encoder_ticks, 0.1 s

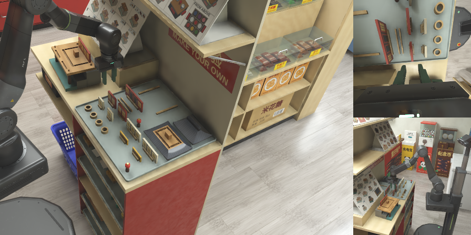R joints -8 36 86 0 57 108, 557 6 125, 0 1 -100, -98 18 0, 32. Torso joints 487. Base. Camera -240 -1009 1179, 57 44 -69, 70 -70 12
1956,2460,3028,2053,2700,3278,32,487,0,0,2048

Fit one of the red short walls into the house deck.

1990,2474,3050,2046,2667,3242,32,487,0,0,2048
